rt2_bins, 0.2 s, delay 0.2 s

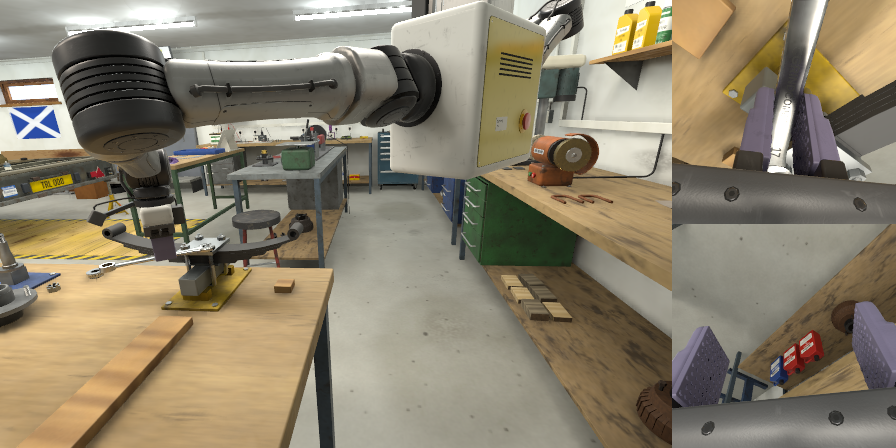R 274 -415 336, 0 0 -100, 0 -100 0, 94. L 374 522 129, 0 0 -100, 96 -29 0, 18. Base. Camera -347 710 383, 70 -65 -30, -69 -72 -4

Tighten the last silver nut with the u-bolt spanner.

0 128 128 128 128 128 128 0 126 132 134 128 128 134 255 128 128 128
